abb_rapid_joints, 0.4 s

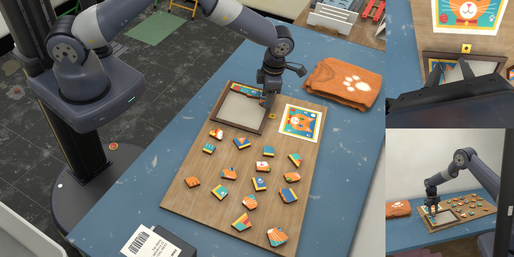R joints -42 63 56 0 61 2, 499 397 47, 0 0 -100, 64 -77 0, 46. Torso joints 536. Base. Camera 844 -360 798, -44 49 -75, 75 67 0
MoveAbsJ [-42.1,63.2,56.1,0.1,60.6,2.0], vmax, fine, tool0;
g_MoveTo 46.3;
Set_torso [535.8];
Set_base [0.0,0.0,0.0];

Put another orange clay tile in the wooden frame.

MoveAbsJ [-37.9,62.1,56.1,0.1,61.0,-2.2], vmax, fine, tool0;
g_MoveTo 49.2;
Set_base [-0.2,0.0,0.0];
